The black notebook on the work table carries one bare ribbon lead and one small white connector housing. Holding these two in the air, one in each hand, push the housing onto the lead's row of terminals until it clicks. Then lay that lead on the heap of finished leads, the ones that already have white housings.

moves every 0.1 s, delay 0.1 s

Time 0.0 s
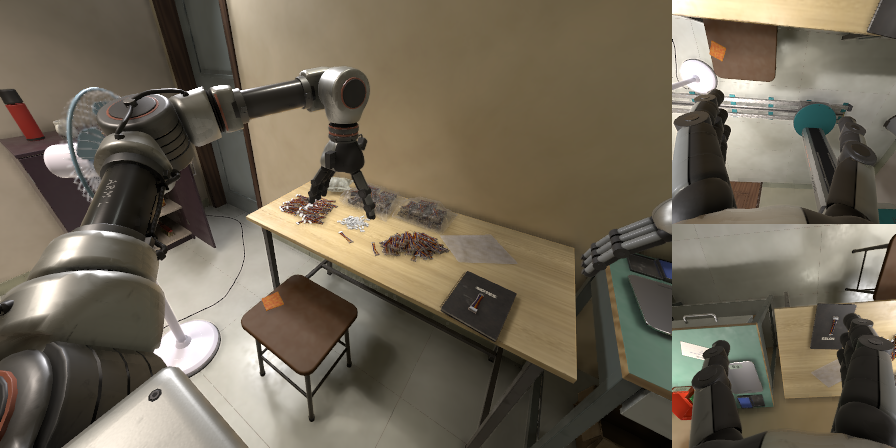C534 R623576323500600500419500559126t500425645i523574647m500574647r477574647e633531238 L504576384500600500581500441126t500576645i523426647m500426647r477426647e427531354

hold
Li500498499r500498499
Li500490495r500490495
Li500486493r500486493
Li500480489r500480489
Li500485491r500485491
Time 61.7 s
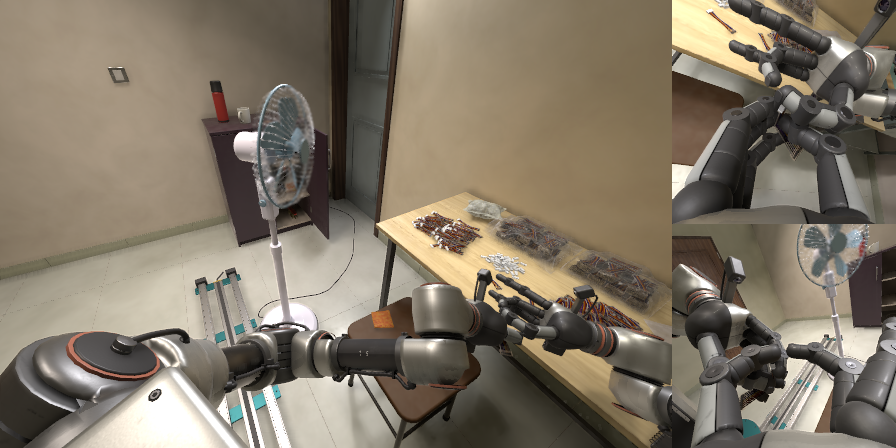C534 R585613340408493539536526590005t500488629i523602629m500510630r477602630e633575243 L585621331576559526554463424000t500502642i523498645m500489648r477503644e469632325

R498510496t500500499 Lt500481487i500512494m500520491r500507496
hold
hold
hold
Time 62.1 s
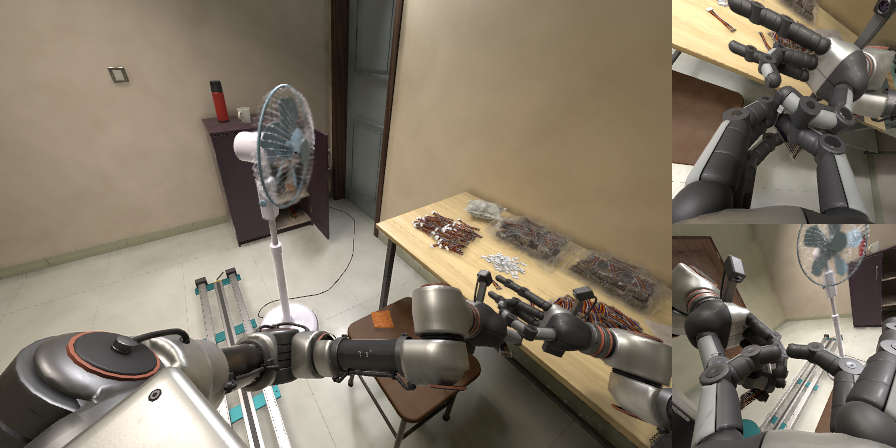C534 R585614339408493539536527590004t500488629i523602629m500510630r477602630e633575243 L585621331576559526554463424000t500501641i523497646m500489648r477503644e469632325

R499510497
R499511496t500499500
R499511496
R499511495
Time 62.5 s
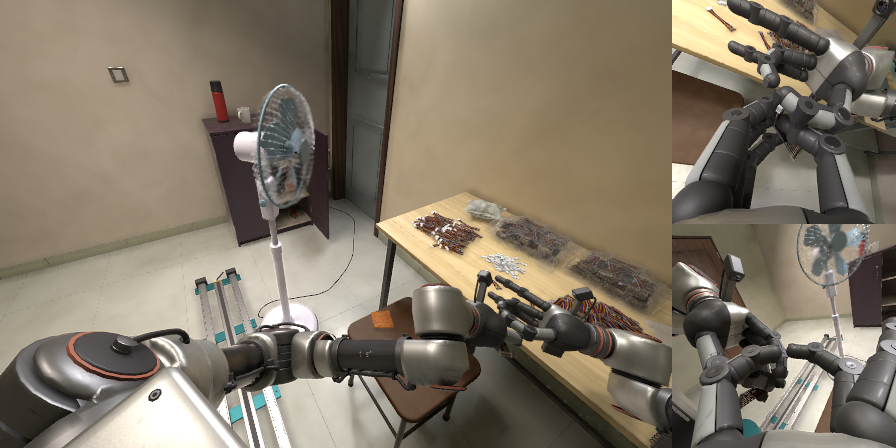C534 R585615339408493539536527590004t500488629i523602629m500510630r477602630e633576243 L585622331576559526554463424000t500501640i523497646m500489649r477503644e469632324

hold
R499510496
hold
R499510496
hold
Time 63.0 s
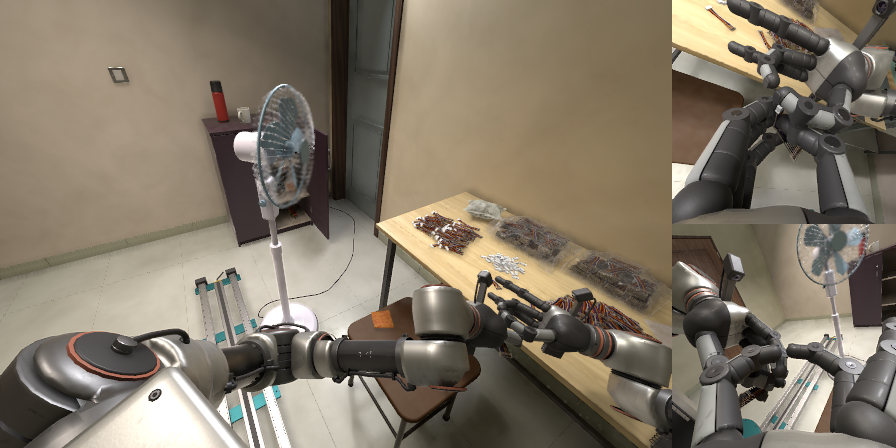C534 R585615339408493539536527590004t500488629i523602629m500510630r477602630e633576243 L585622331576560526554463424000t500500640i523497646m500489649r477502644e469632324

hold
R499511495t500499501
R499512495
R499513495
R499513495t500498500
hold
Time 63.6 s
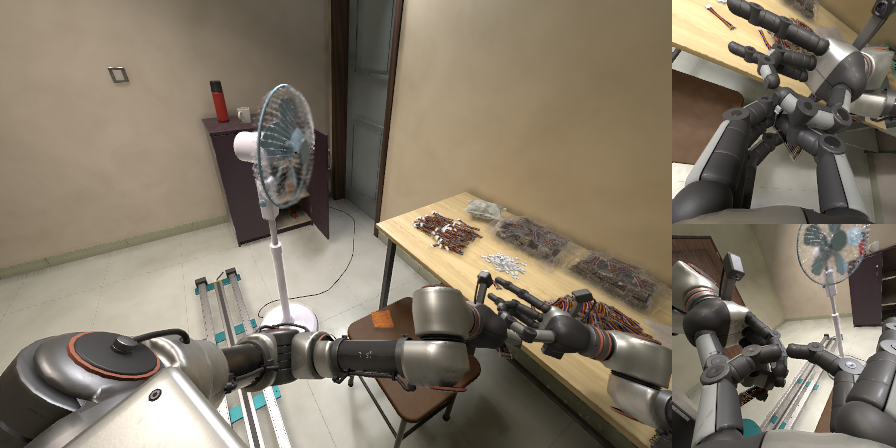C534 R585616339408493539536527590004t500488630i523602629m500510630r477602630e633576243 L585622331576560526554463424000t500500640i523497646m500488649r477502644e469633324

hold
R499511495
Rt500499499
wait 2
R500508496t500498499
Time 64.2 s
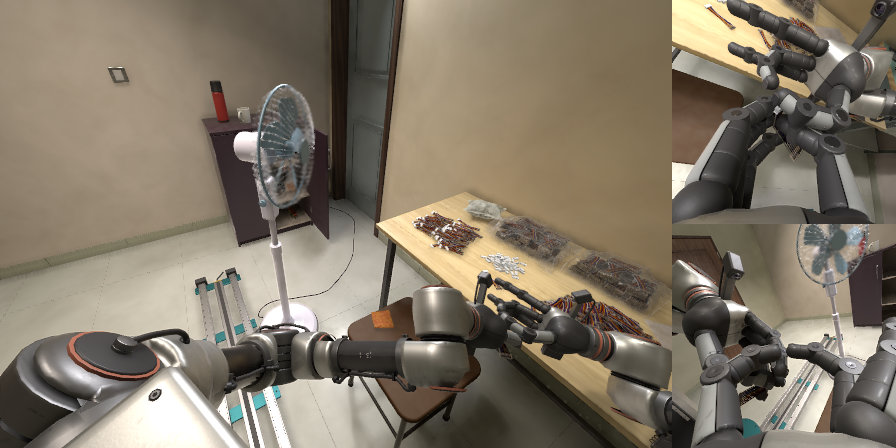C534 R585616339408493539536527590004t500488629i523602629m500510630r477602630e633577243 L585622331576560526554463424000t500500640i523496647m500488649r477502644e469633324

R500505497
R500499499
R501493500
R504489501t500499499
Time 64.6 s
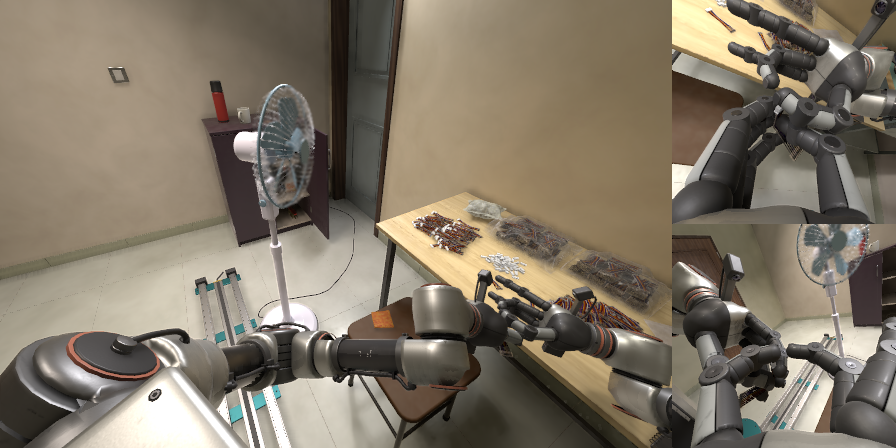C534 R585614339408493539536527590005t500487629i523602629m500510630r477602630e633576243 L585621331577559526554463424000t500500640i523497646m500488649r477502644e469632325

R508486501t500496499m500503500
R516486498t500490499m500509500 Lt500486492i500511494m500520491r500506497
R522487493t500487500m500514500 Lt500491495i500508495m500517492r500502498
R528489487t500484502m500517500
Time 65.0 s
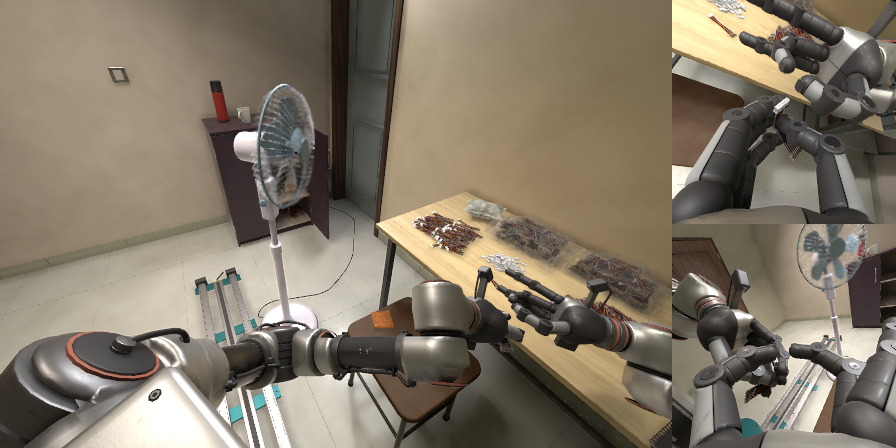C534 R590608339408493539536526590015t500482628i523602629m500515630r477602630e635573242 L585619332577558527554463424000t500500640i523497646m500488649r477503644e470632325

R532489482m500513500
R535490478t500492502 Li500508496m500517493
R536490477
R534490477
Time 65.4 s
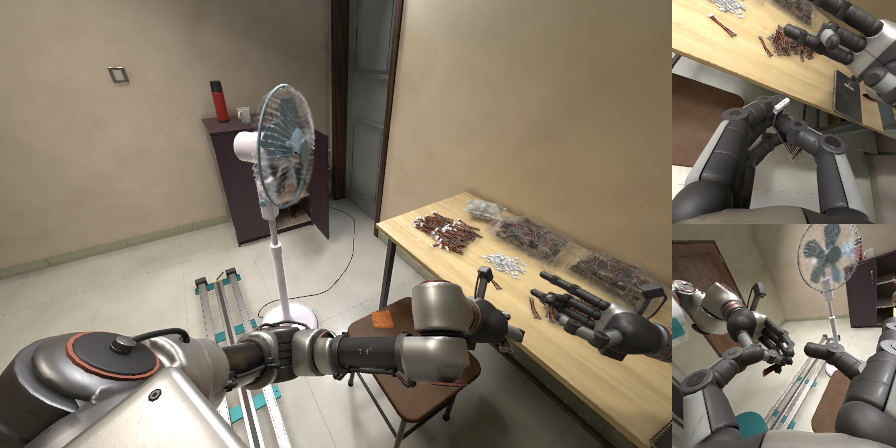C534 R605604331408493539536526590043t500469630i523602629m500530631r477602630e639570235 L585619332577558526554463424000t500500640i523497646m500488649r477502643e470632325

R531491478t500499499e509502483
R524493483t500500499
R516496490
R508497496
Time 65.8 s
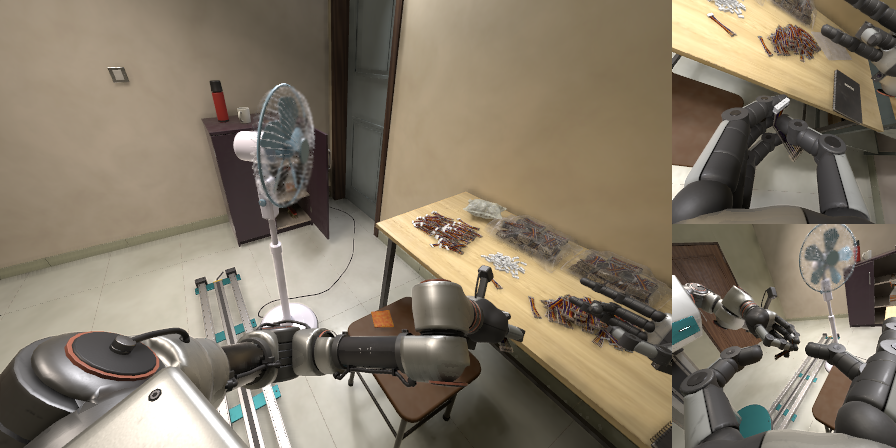C534 R617600322408493539536526590045t500468629i523602629m500530631r477602630e643569227 L585619332577558526554464424000t500500640i523497646m500488649r477502643e470632325

hold
R499500500
hold
hold
B502504494
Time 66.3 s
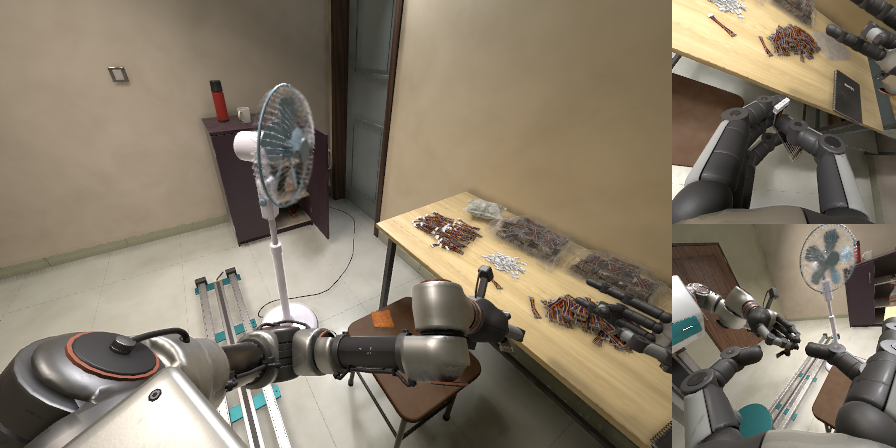C534 R618599322408493539536526590045t500468629i523602629m500530631r477602630e643569227 L585619332577558527554464424000t500500640i523497646m500488649r477502643e470632325

B506511484
B509520473
B512529463
B515536454
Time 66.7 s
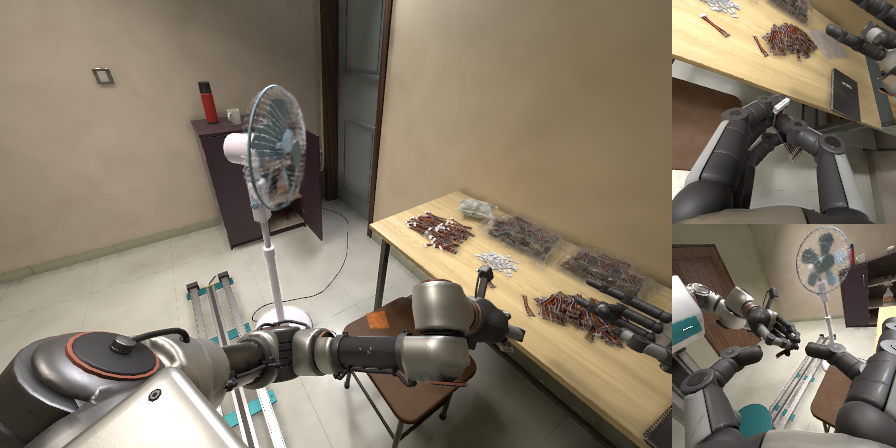C534 R618599322408493539536526590045t500468629i523602629m500530631r477602630e642569227 L585619332577558527554464424000t500500640i523497646m500488649r477502643e469632326

B517544445
B517551437
B516557431
B515561427
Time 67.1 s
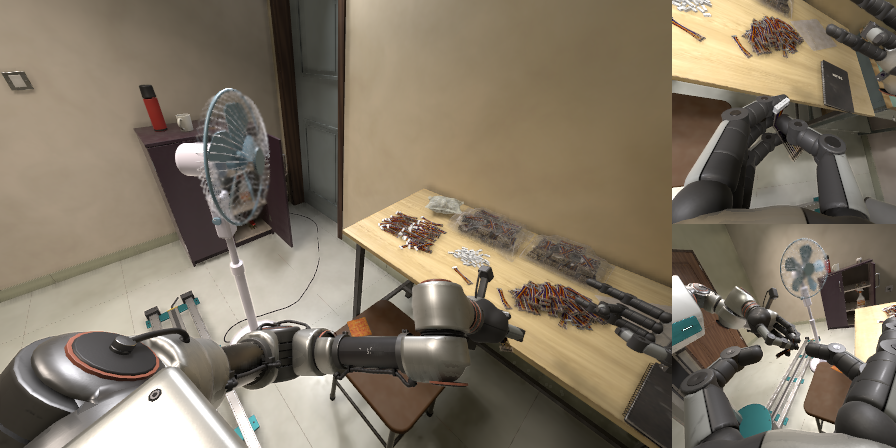C534 R618599322408493539536526590045t500468629i523602629m500530631r477602630e642569227 L585619332577558527554464424000t500500640i523497646m500488649r477502643e469632325

B512565424
B507567422
B504568422
B500566425
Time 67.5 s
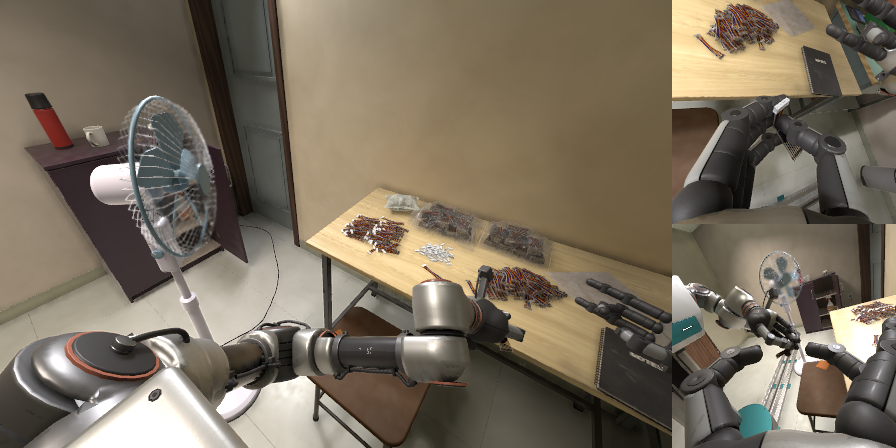C534 R618600322408493539536526590045t500468629i523602629m500530631r477602630e643569226 L585619331577558527554464424000t500500640i523497646m500488649r477502643e470632325

B496562429
B493556433
B491550439
Lt500490495i500507497m500518492r500503499 B491542447
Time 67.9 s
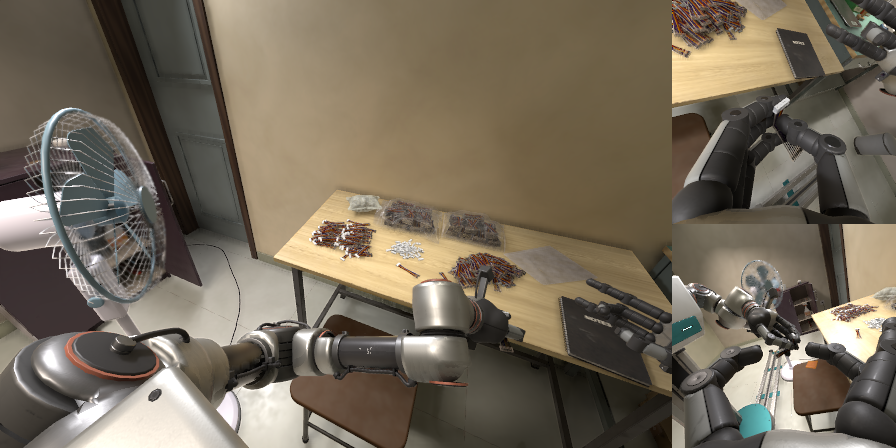C534 R618599322408493539536526590045t500468629i523602629m500530631r477602630e643569226 L585619331577558527554463424000t500500640i523497646m500488649r477502643e470632325

B491534457
B491526467
B493518477
B497509487
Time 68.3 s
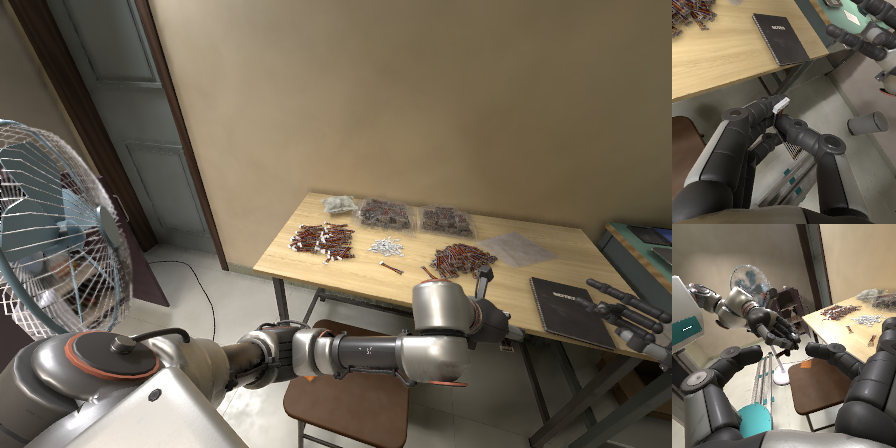C534 R618599322408493539536526590045t500468629i523602629m500530631r477602630e643569226 L585619331577558527554463424000t500500640i523496646m500488649r477502644e470632325

hold
hold
hold
hold
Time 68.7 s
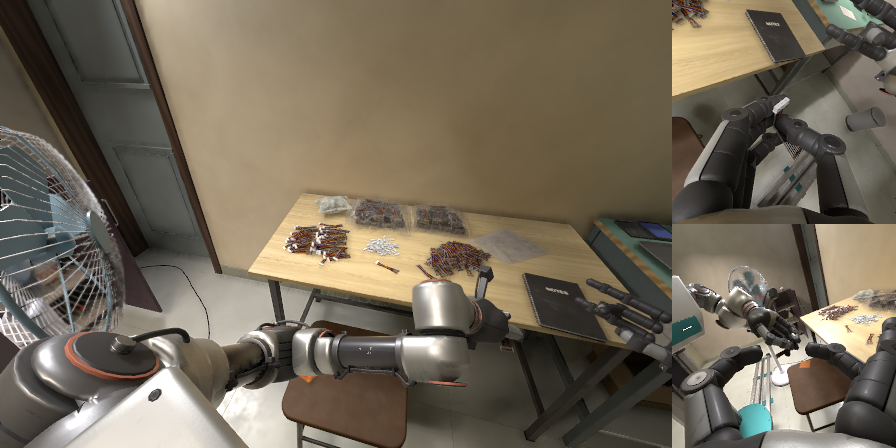C534 R618599322408493539536526590045t500468629i523602629m500530631r477602630e643569227 L585619332577558527554464424000t500500640i523496646m500488649r477502644e470632325

hold
hold
hold
hold
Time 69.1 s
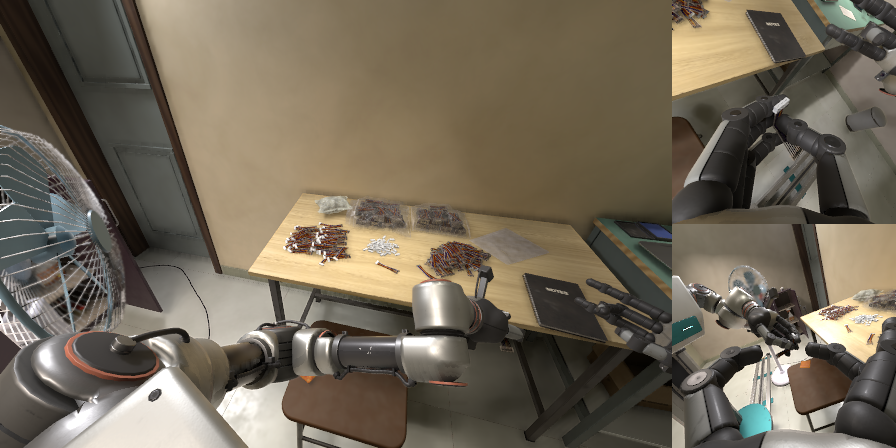C534 R618599322408493539536526590045t500468629i523602629m500530631r477602630e643569227 L585619332577558527554464424000t500500640i523496646m500488649r477502644e470632325

hold
L496500505501500501500
L491499511502500503500
L485498520504501506500
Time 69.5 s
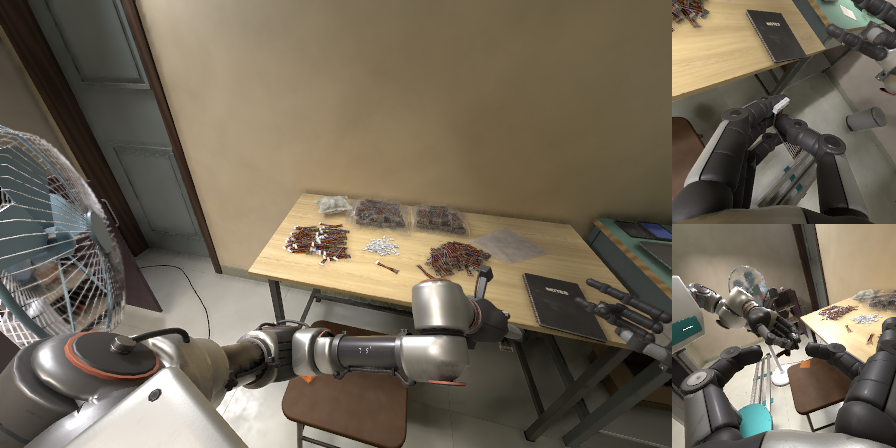C534 R618599322408493539536526590045t500468629i523602629m500530631r477602630e643569227 L584619332576559527554464424000t500500640i523496646m500488649r477502644e469631326

L479498527505501508500e486486520
L473499534506501510500e481482524
L470498539507501512500e478479525
L468498541508501513500e477477524
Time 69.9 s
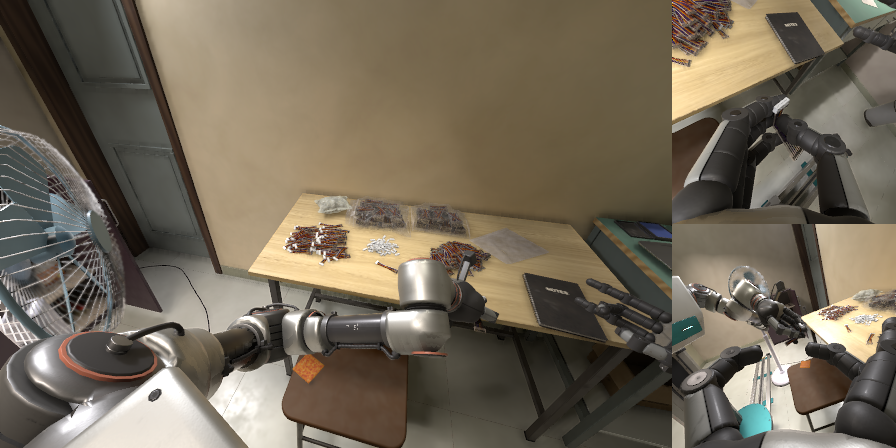C534 R618599322408493539536526590045t500468629i523602629m500530631r477602630e643569227 L575618344570565531557476421000t500500640i523496646m500488649r477502644e463626334

L468498542508502513500e477477522
L468499542507502513500e477478520
L468500542506502513500e478478518
L468500541506502513500e479478515
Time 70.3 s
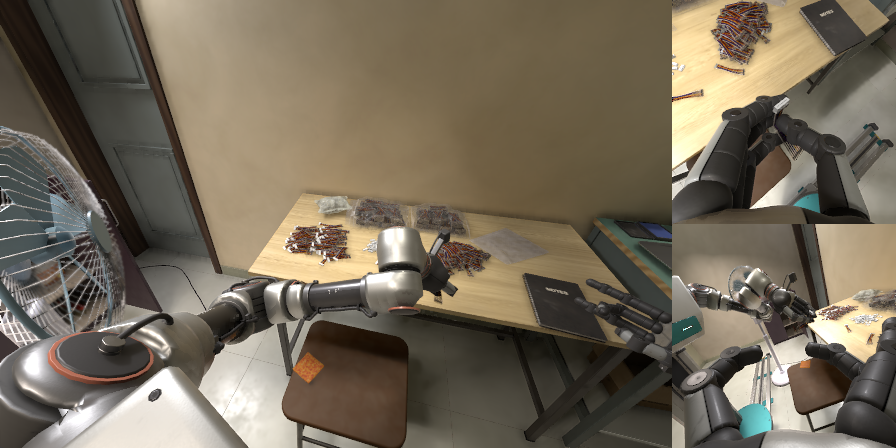C534 R618599322408493539536526590045t500468629i523602629m500530631r477602630e643569227 L561618362557573537557497418000t500500640i523496646m500488649r477502644e453616343

L468501541506502513500e480478513
L468502541506502514500e481480511
L468503541505502514500e483481510
L469504541505502513500e484481509
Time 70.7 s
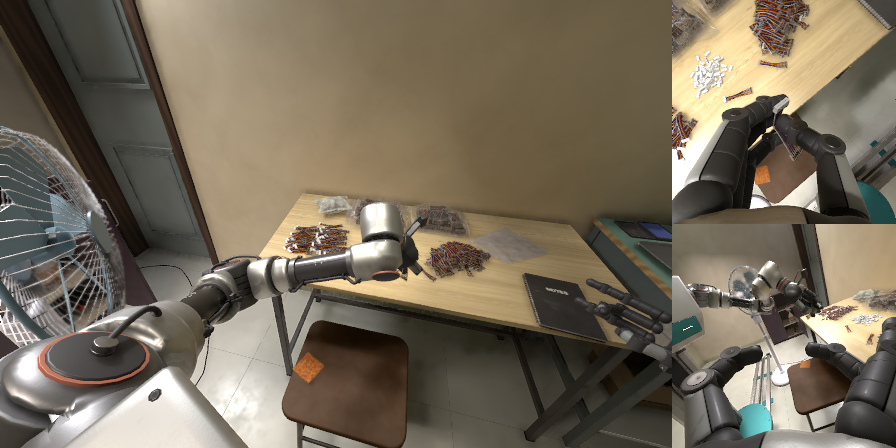C534 R618599322408493539536526590045t500468629i523602629m500530631r477602630e643569227 L546619380543580542553515417000t500500640i523496646m500488649r477502644e443607349

L469505541505503513500
L468505541504503514500
L468506541504503514500t500488493i500508496m500519491
L469507541504503514500t500489494m500518492r500502499
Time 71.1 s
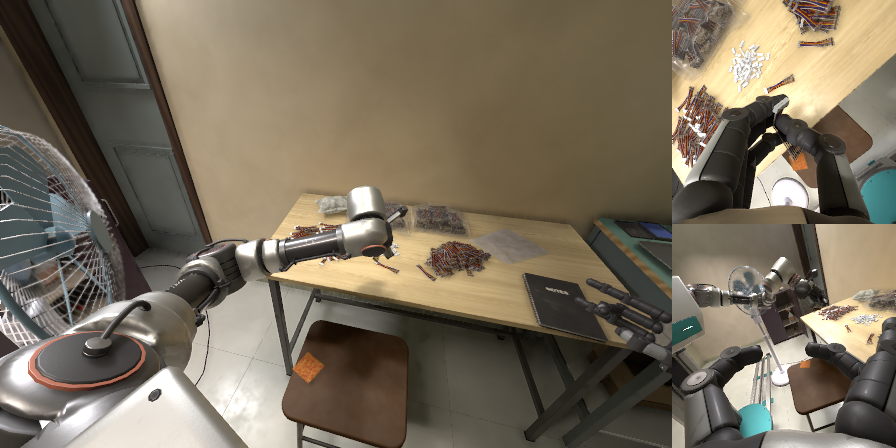C534 R618599322408493539536526590045t500468629i523602629m500530631r477602630e643569227 L532621399528584546545531416000t500500640i523496646m500488649r477502644e437599352

L469508541503503514500t500488493m500519491r500503499
L469509541503503514500t500486491i500510495m500521490r500504498e496486505
L469509540502503514500t500484489i500511494m500522489r500506497
L469509540502503514500t500483489i500512494m500523489
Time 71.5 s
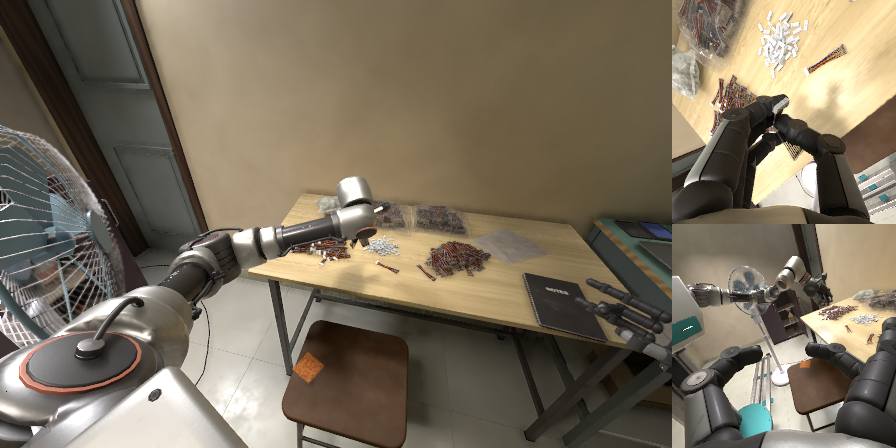C534 R618599322408493539536526590045t500468629i523602629m500530631r477602630e643569227 L517624417512586549532543416000t500500640i523496646m500488649r477502644e434594354

L469510540502503514500r500506497
L470512539502503513500
L471513538501503512500
L474514534501502511500
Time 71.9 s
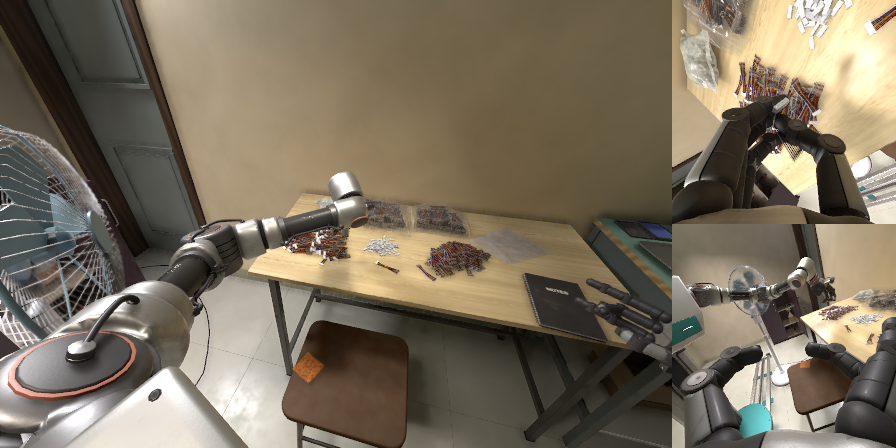C534 R618599322408493539536526590045t500468629i523602629m500530631r477602630e643569227 L503629434497587550519550415000t500499640i523497646m500488649r477503644e436590356

L478516529501502508500
L483520522501501505500e507500501
L487522517
L489523513501500501500
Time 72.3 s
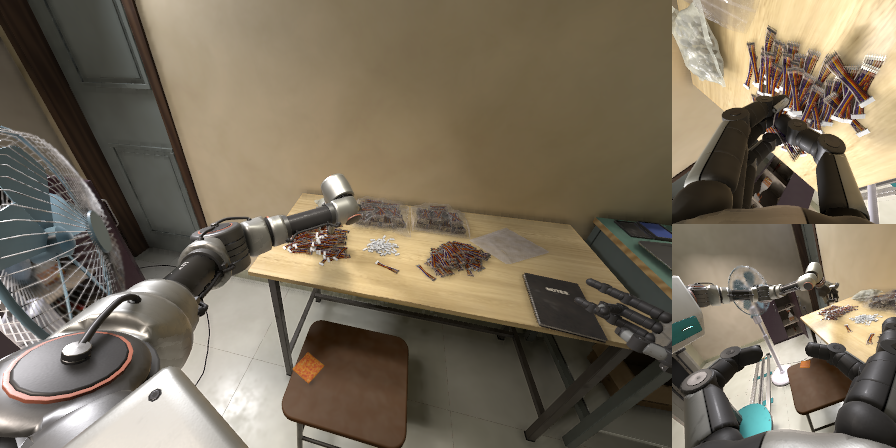C534 R618599322408493539536526590045t500468629i523602629m500530631r477602630e643569227 L493636447487585550510552415000t500499640i523497646m500488649r477503644e441590357

L491523511
L493520509t500485491i500510495m500522489r500505497
L495517506t500490495i500507497m500519492r500502499
L497513503
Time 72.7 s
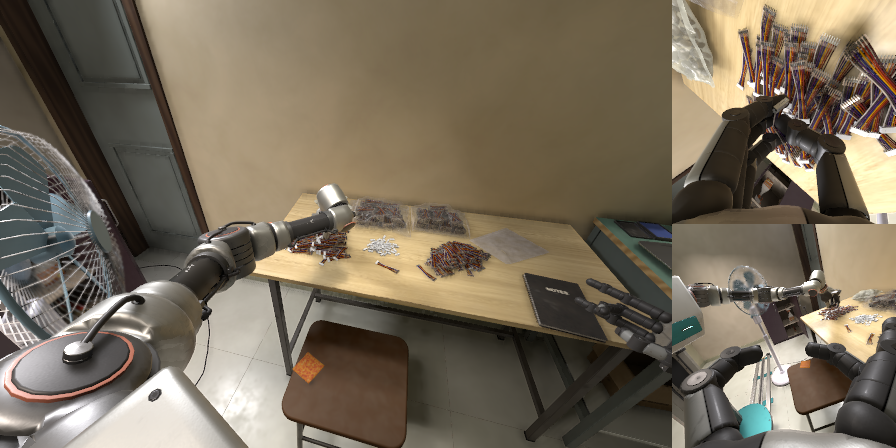C534 R618599322408493539536526590045t500468629i523602629m500530631r477602630e643569227 L488646453486585551509552415000t500499640i523496646m500488649r477503644e443592356

L499509502
L500506501
L500504500
hold
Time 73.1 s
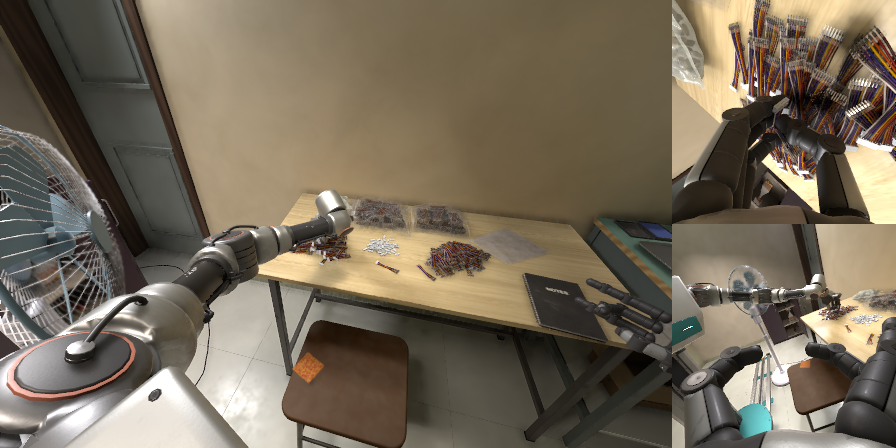C534 R618599322408493539536526590045t500468629i523602629m500530631r477602630e643569227 L487650454486585551509552415000t500500640i523496646m500488649r477502644e445594356

hold
hold
L500502500
L500504500t500492495i500506497m500515494r500502499
Lt500497498i500502499m500505498r500501499
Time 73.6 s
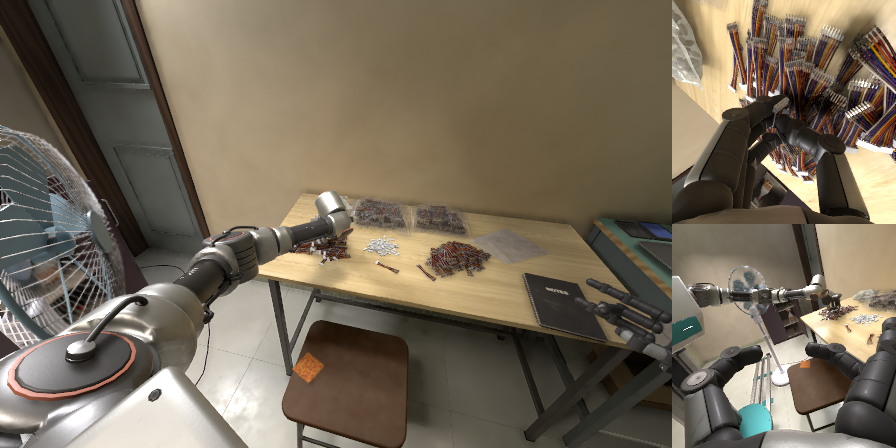C534 R618599322408493539536526590045t500468629i523602629m500530631r477602630e643569227 L487651454486585551509552415000t500500640i523496646m500488649r477502644e445594355

L500501500t500501500i500499500m500499500r500499500
Lt500501500i500499500m500499500r500499500
Lt500502500i500499499m500499499r500498500
Lt500503500i500498499m500498499r500497500
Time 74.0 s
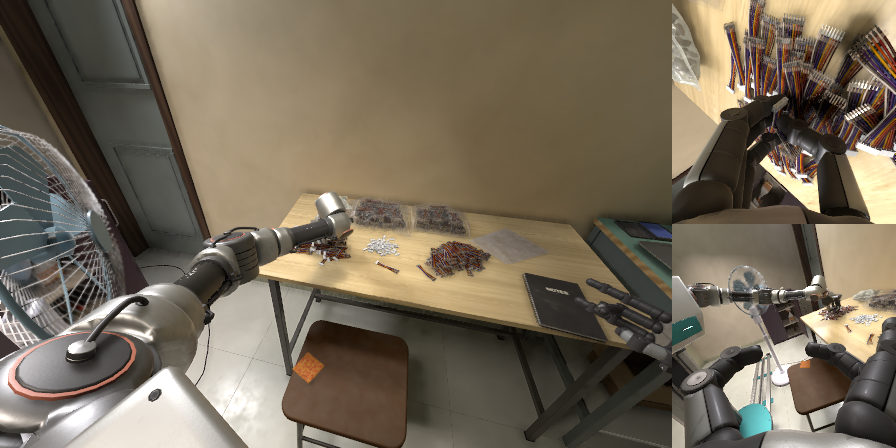C534 R618599322408493539536526590045t500468629i523602629m500530631r477602630e643569227 L487652454486585551509552415000t500501640i523494647m500486649r477501644e445594355

Lt500508502i500493500m500496499r500491501
Lt500519504i500486500m500492498r500486501
Lt500523504i500486499m500495498r500482501
Lt500517504i500492500m500498499r500485502
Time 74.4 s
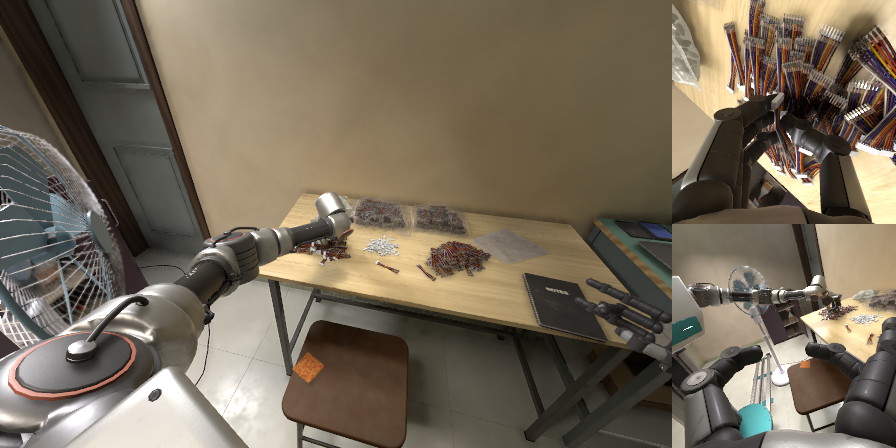C534 R618599322408493539536526590045t500468629i523602629m500530631r477602630e643569227 L487652454486585551509552415008t500508642i523487647m500482648r477493645e445594355

Li500498500r500492502
Lt500506502m500501500r500498501
Lt500506502i500502500
Lt500506502
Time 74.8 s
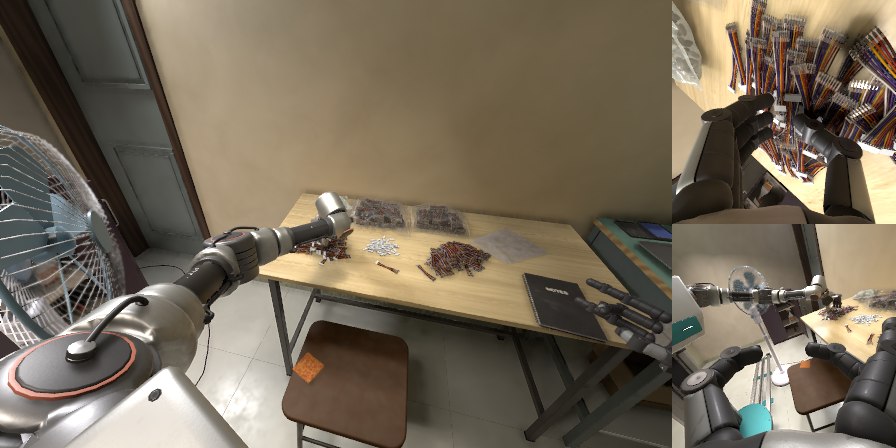C534 R618599322408493539536526590045t500468629i523602629m500530631r477602630e643569227 L487651454486585551509553415022t500520644i523480646m500480647r477480647e445594356

hold
Lt500507502
hold
hold
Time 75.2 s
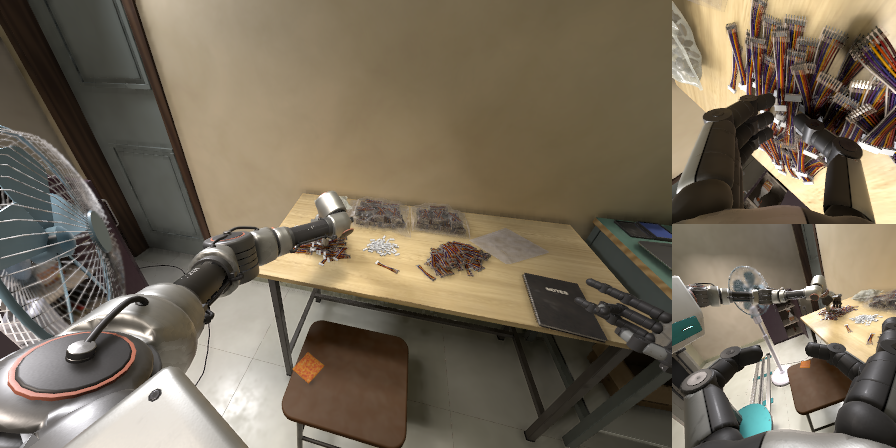C534 R618599322408493539536526590045t500468629i523602629m500530631r477602630e643569227 L487651454486585551509552415023t500521644i523481646m500480647r477481647e445594356

hold
L500502500t500507502
L500499500
L500494499
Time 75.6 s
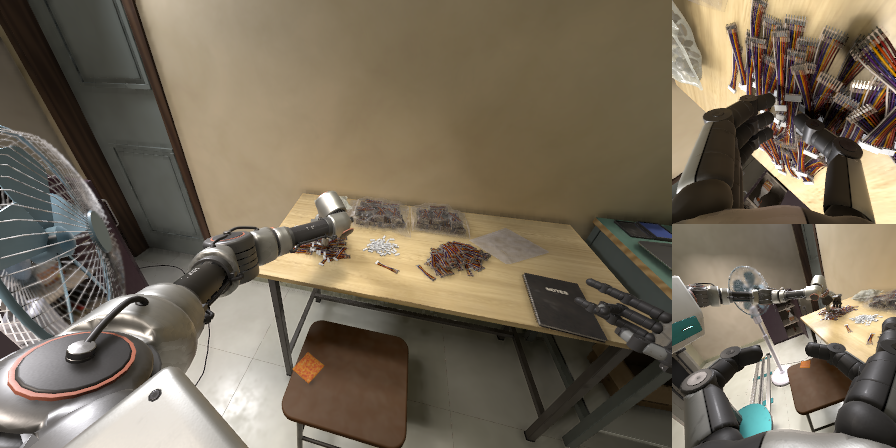C534 R618599322408493539536526590045t500468629i523602629m500530631r477602630e643569227 L487651454486585551509552415023t500521645i523481646m500480647r477481647e445594356

L500489498t500510501i500496500m500497500r500497500
L501481495t500512500i500491500m500492500r500491500
L501475492t500507499i500489500m500490500r500489500
L499470486t500502499m500492500e480488502
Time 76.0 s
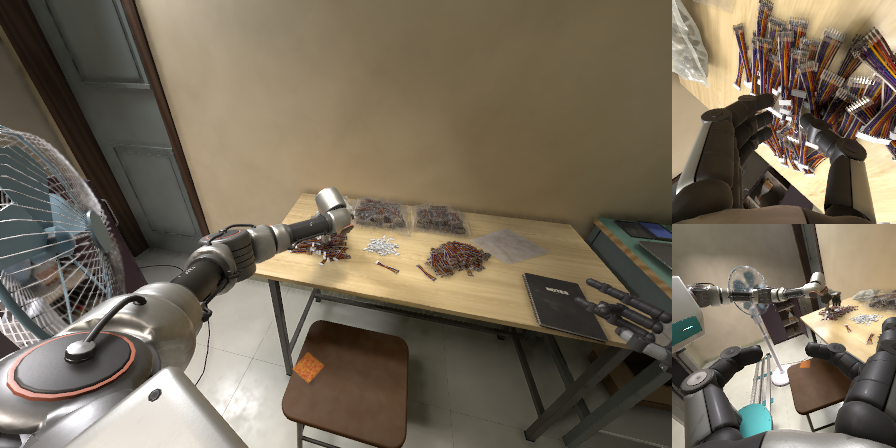C534 R618599322408493539536526590045t500468629i523602629m500530631r477602630e643569227 L488646452486585551509552415035t500530646i523478646m500478647r477478647e443593356

L498468479
L496465473
L495464470
L495465469
